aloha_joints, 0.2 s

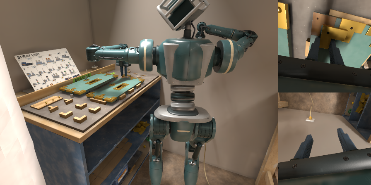R joints 107 41 -80 116 -69 103 -101, 359 -139 228, 0 0 -100, 0 100 0, 60. L joints 114 90 -114 118 -90 90 7, 345 417 81, -1 0 -100, -35 -94 0, 24. Torso joints 373. Base. Camera -906 136 461, 91 12 -39, 12 -99 -1
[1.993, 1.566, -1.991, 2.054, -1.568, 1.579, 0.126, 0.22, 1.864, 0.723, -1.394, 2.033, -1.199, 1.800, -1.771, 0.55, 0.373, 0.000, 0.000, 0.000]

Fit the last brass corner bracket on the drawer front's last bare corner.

[1.992, 1.562, -1.990, 2.048, -1.567, 1.577, 0.127, 0.13, 1.864, 0.723, -1.394, 2.033, -1.199, 1.799, -1.772, 0.55, 0.373, 0.000, 0.000, 0.000]
